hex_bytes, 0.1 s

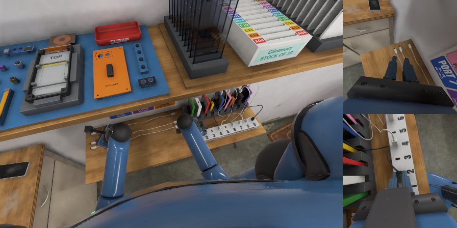R 182 782 357, 54 83 16, 28 1 -96, 15. L -337 671 269, -67 72 18, 26 0 97, 20. Base. Camera 839, 0 85 52, 100 0 0

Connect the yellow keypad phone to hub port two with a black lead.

8047FC7E4800800800B99800800800800800800CA0800800800
